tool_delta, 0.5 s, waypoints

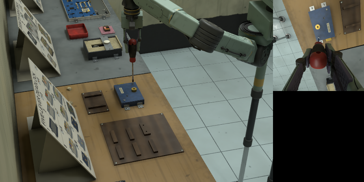R -23 860 1653, 0 100 0, -100 0 0, 31. Base. Camera 1063, 0 55 84, 100 1 0

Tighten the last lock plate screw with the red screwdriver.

R500500504500500501491 B500500500
